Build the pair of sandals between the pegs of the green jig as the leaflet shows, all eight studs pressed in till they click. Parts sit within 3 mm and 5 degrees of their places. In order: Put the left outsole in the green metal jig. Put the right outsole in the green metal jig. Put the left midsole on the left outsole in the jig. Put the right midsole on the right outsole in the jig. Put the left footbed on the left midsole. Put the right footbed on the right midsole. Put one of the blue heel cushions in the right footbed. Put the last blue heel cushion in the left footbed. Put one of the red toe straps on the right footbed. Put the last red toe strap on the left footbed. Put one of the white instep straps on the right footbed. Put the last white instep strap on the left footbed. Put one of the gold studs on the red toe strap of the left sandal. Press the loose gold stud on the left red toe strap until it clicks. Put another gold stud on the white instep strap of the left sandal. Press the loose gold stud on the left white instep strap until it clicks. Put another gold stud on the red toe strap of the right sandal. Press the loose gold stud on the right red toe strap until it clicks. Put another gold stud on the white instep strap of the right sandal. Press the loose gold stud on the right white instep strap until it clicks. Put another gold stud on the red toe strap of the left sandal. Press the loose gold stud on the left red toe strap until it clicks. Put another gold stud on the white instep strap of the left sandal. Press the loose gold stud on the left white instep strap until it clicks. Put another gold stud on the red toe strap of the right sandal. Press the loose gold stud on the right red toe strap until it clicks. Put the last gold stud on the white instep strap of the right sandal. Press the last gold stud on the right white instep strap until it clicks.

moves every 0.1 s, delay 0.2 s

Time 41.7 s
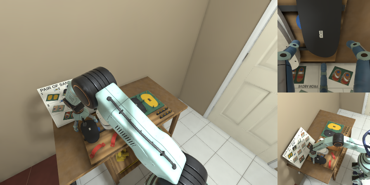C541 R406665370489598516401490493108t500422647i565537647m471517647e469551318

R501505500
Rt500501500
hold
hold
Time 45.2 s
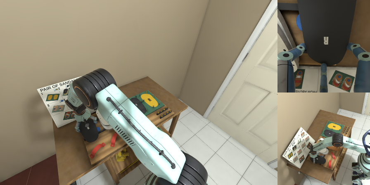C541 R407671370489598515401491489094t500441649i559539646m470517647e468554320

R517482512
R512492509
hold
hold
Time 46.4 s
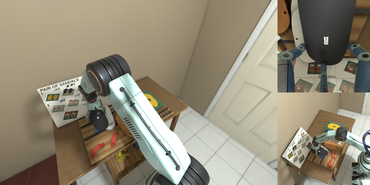C541 R426659384489598515401491490094t500441649i559539646m470517647e480544323

R542500530
R543500531
R544500531500501500500
R544499531
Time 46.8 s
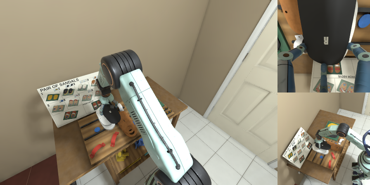C541 R447659399489598516401491490094t500441649i559539646m470517647e491544331

R542499530
R543500530
R543501531
R542500530
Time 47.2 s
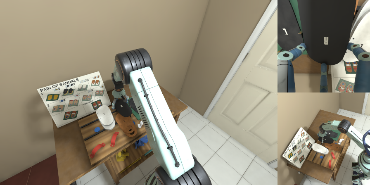C541 R464659411489598516401491491094t500441649i559539646m470517647e497545337

R543500531500501499500
R543499531
R544500531
R543500531500501500500
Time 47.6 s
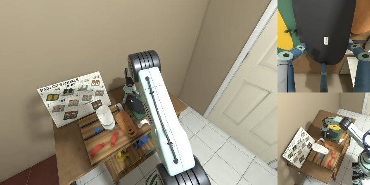C541 R483659424490598515401491491094t500441649i559539646m470517647e506549344

R542501530
R541505530
R539510528
R528515520
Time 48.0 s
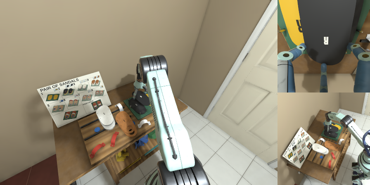C541 R505659440490598515401491492094t500441649i560539646m470517647e518560354

R516515512
R507510505
hold
hold
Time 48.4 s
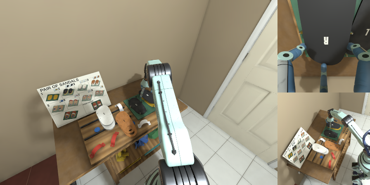C541 R515665447490598515401491492094t500441649i560539646m470517647e523568358

R500499500
hold
R504501498503501500500
R507503496506503500500
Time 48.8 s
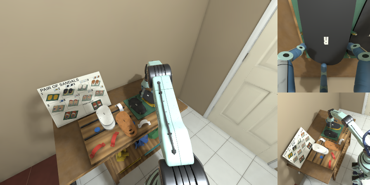C541 R516666447490598515401491492094t500441649i560539646m470517647e523568358

R506506496
R503510498502501500500
R501514499
R500513500
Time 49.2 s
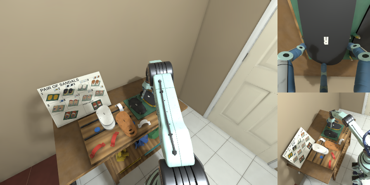C541 R518668447491597521401492494094t500441649i560539646m470517647e524565357

R500507500
hold
Rt500494496
Rt500495495
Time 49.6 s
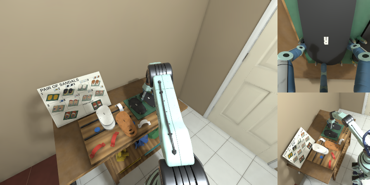C541 R518672446490597522401491495094t500441649i559539646m470517647e524567358

R500501500t500485496i501501501m501500500
Rt500495501i499501502
Rt500501502i498501502
Rt500501502i498501502
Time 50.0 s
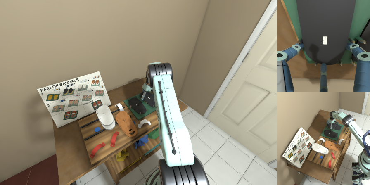C541 R518672446490597522401491495100t500430645i559538647m471517646e524567358

Rt500498501i501502501
Ri503503500
Rt500496500i507505498
Rt500495500i511506496
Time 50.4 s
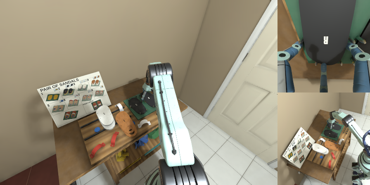C541 R518671446490597521401491494101t500429647i558539648m471517647e524567358

Rt500495500i514507495
Rt500495499i515506494
Rt500494499i512503495
Rt500494499i502498500
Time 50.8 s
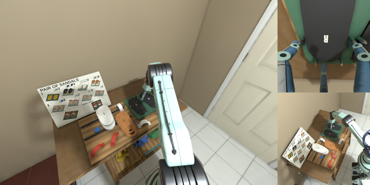C541 R518672446490597522401491495115t500423647i571546644m471517647e524567358

Ri494494504
R500498500t500500499i493493504
R500486500t500502500
R497474499t500502500i496496502
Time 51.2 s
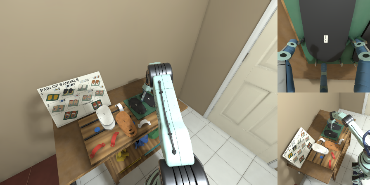C541 R518672446491597522401492495118t500417646i572545644m471517647e524567358

R483472492t500504501
R467479483499500500500t500505501
R456488478t500505501
R452496476499500500500
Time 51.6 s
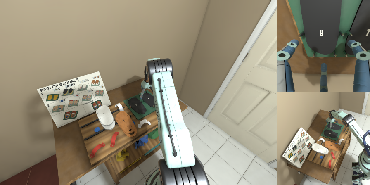C541 R513662444490597522401491495111t500421646i567539647m471517647e522561355

R451499475
R451500475498500500500
R450500475
R451500475
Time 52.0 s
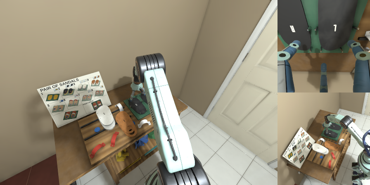C541 R489660432491597521400491495108t500424647i567539647m471517647e509552347

R450499475
R450500474498500500500
R450499475
R451499476
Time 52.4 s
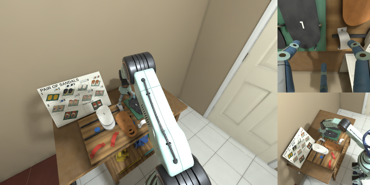C541 R467660420491598519400492495108t500425647i567539647m471517647e498550341

R451500475
R451500475499500501500
R450500475498499501500
R453500477
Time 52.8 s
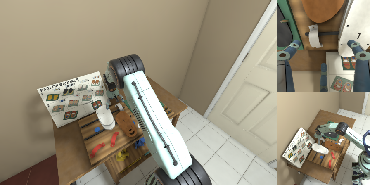C541 R445660409490598518400491496108t500425647i567539647m471517647e488550336

R462500481499500500500
R474500486
R486500493
hold
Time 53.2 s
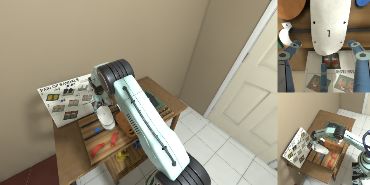C541 R429660401491598517400491495108t500425647i567539647m471517647e482553333

hold
R500500500
R500501500t500498500
R501508499
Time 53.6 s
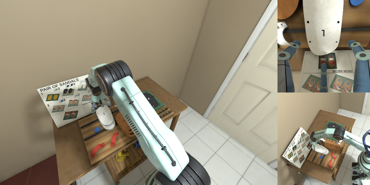C541 R427660400490598516401491495108t500425647i567539647m471517647e480553332

R502515499t500498500
R502517500
R502516500
R501514500
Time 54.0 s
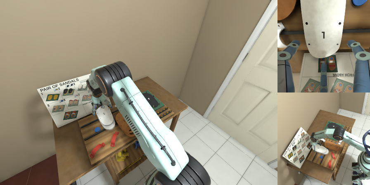C541 R427664400490598516401491495110t500422647i567539647m471517647e479555332

R500511499
R500506499
R500502500
hold
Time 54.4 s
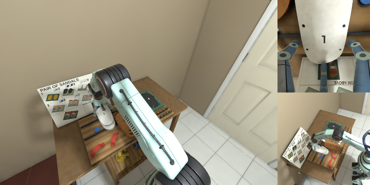C541 R428670400490598516401491495110t500422647i567539647m471517647e478558334

hold
Rt500507500i499497500
Ri496497501
Rt500507500i496497501
Rt500508500i495498500
Rt500508500i496498500
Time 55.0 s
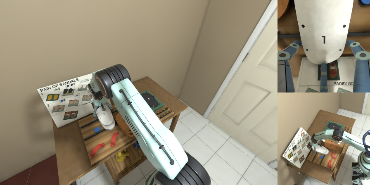C541 R427670400490598516401491495105t500428647i565537647m471517646e478558334

Rt500508500i496498500
Rt500508500i495498500m499500500
Rt500509499i495497500
Rt500508500
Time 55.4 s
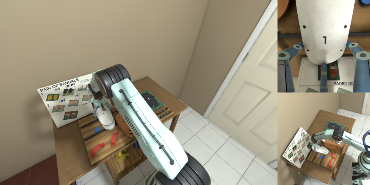C541 R427670400490598516401491495096t500435647i561536648m471517646e478558334

Rt500506501
Rt500503502
Rt500501502
R500498500
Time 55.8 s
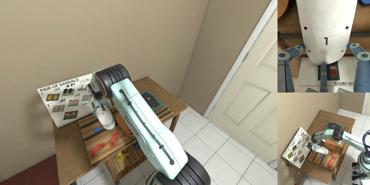C541 R427670400490598516401491495095t500439646i561538646m470517647e478558334

R501487501
R504477502
R513474505
R520479508
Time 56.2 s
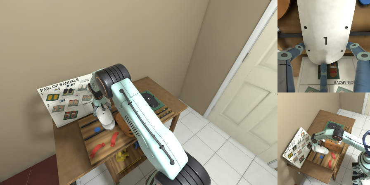C541 R428666400490598517401491495096t500437648i560537646m470517647e480555333

R515487507
hold
hold
hold
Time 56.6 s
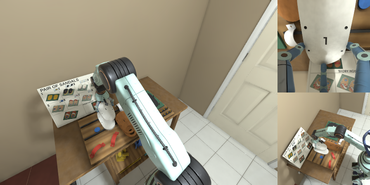C541 R434659403490598517401491495096t500437648i560537646m470517647e483551333

R514500506
R529500513499499500500
R539499519
R547500522
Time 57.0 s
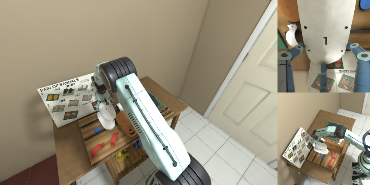C541 R438659405490598516401491495096t500437648i560537646m470517647e486550334

R550500522500499500500
R551500523
R552500523
R551500523500499499500
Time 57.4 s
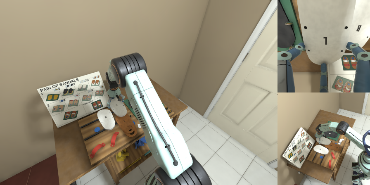C541 R456659413490598516401490494096t500437648i560537646m470517647e494549338

R551502523
R548506522
R536510516
R523512510
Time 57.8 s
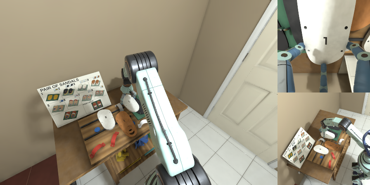C541 R478659423490598515401491493096t500437648i560537646m470517647e504549343

R511509505
hold
hold
hold
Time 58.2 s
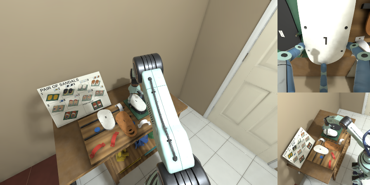C541 R490664428490598515401491493096t500437648i560537646m470517647e509553348

hold
R499504499501500499500
R499508498502500498500
R499512498
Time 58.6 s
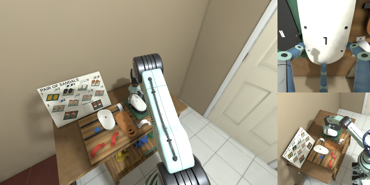C541 R490664428490598516401491493096t500437648i560537646m470517647e509553348

R500513500
R500513500
R500511500
R500507500
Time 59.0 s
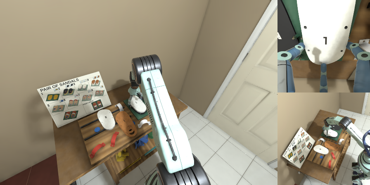C541 R490668428492598517401493493096t500437648i560537646m470517646e508555348

hold
Rt500501498
Rt500500498m501501501
Rt500490498i503502500
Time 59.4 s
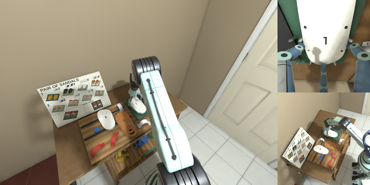C541 R490671428492598518401493493096t500437647i560537646m470517646e508556349

Rt500496501i502501501
Rm501502501
Rt500499501i502502500
Rt500497500i503502499m500502501
